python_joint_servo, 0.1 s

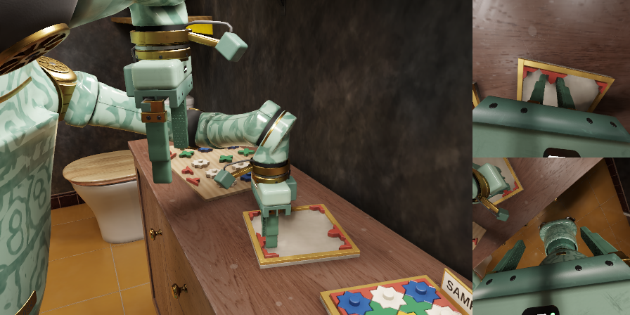R joints 136 13 -89 105 -96 110 -123, 412 3 1000, 0 0 -100, 0 -100 0, 110. L joints 78 32 -61 101 117 -135 120, 543 156 778, 0 1 -100, -18 98 1, 22. Torso joints 166. Base. Camera 515 -450 1169, -4 93 -36, 100 4 -3
right.servo_j([2.381, 0.234, -1.548, 1.839, -1.675, 1.915, -2.148])
right.gripper.move(0.110)
left.servo_j([1.369, 0.551, -1.067, 1.756, 2.049, -2.352, 2.099])
left.gripper.move(0.022)
torso.move(0.166)
base.move(0.000, 0.000, 0.000)

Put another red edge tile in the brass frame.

left.servo_j([1.398, 0.558, -1.079, 1.764, 2.083, -2.358, 2.116])
left.gripper.move(0.028)
